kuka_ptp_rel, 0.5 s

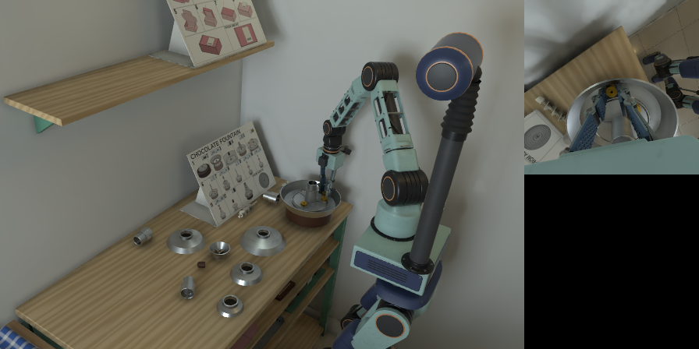R joints 44 41 4 106 -6 33 71, 396 -313 871, 0 -1 -100, -96 28 0, 24. Torso joints 400. Base. Camera -223 1291 1897, 43 -75 -50, -85 -53 6

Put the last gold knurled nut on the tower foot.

PTP_REL {A1 0.14, A2 -3.00, A3 0.39, A4 0.10, A5 0.27, A6 2.92, A7 -1.07}
GRIP(12.2)
